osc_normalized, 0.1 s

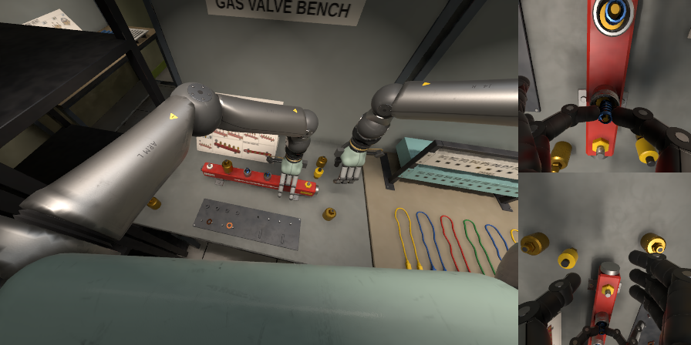R 509 -291 177, -1 1 -100, -100 -5 1, 55, tips 0 -37 144, 23 35 146, 0 36 147, -23 36 147. L 519 -105 101, 1 -1 -100, 98 -18 1, 10, tips 0 16 128, 23 -86 141, 0 -12 131, -23 -90 139. Base. Head 2 57. Camera 127 1 747, 54 2 -84, 4 -100 0

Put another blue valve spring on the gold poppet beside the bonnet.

[-0.124, 0.006, -0.042, 0.002, -0.013, 0.144, 0.12, 0.000, 0.000, 0.000, 0.000, 0.000, 0.000, 0.000, 0.000, 0.000, 0.000, 0.000, 0.000, -0.004, 0.001, 0.000, 0.000, 0.000, 0.000, 0.83, 0.000, 0.013, 0.000, 0.000, 0.000, 0.000, 0.000, -0.013, 0.000, 0.000, 0.003, 0.008, 0.000, 0.000, 0.000, 0.000, 0.000]
